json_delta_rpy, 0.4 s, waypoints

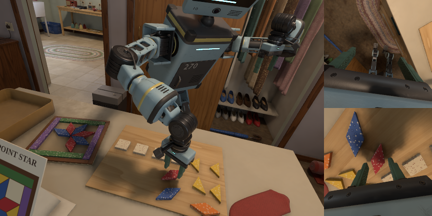R 532 -423 826, -2 1 -100, -95 -31 1, 51. L 406 149 1112, 0 0 -100, 0 -100 0, 110. Base. Camera 859 -741 1362, -69 49 -53, 52 85 11

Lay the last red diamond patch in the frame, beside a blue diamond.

{"right": {"position": {"x": 1.0, "y": -2.3, "z": -17.8}, "rotation": {"roll": -1.0, "pitch": -0.8, "yaw": 0.5}, "grip": 0.44}, "left": {"position": {"x": 0.1, "y": 0.1, "z": -0.1}, "rotation": {"roll": 0.1, "pitch": 0.2, "yaw": 0.0}}}
